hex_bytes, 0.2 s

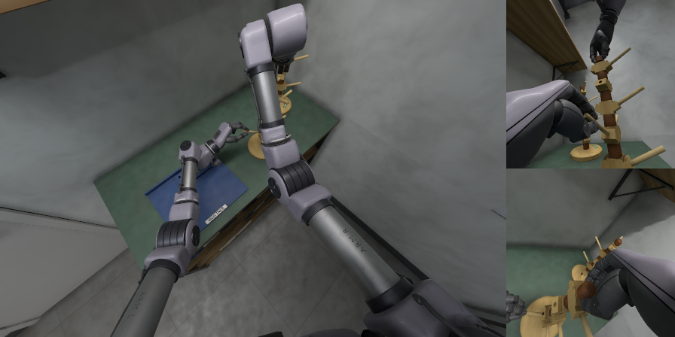R 58 375 503, 0 100 2, 7 -2 100, 24, tips 14 26 124, 22 66 126, 5 65 124, -12 42 56, -28 40 51. L -32 577 461, 85 38 37, -12 82 -56, 0, tips 15 -40 124, 21 -57 126, 5 -50 125, -12 -43 56, -28 -40 50. Base. Camera 753, 0 90 44, 100 0 0

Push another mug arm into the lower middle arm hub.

800800800800800800E688008008008008008008008008008008008008008008007F77F481B80B803804FF3800800800800800800800800800800800800800800800800800800
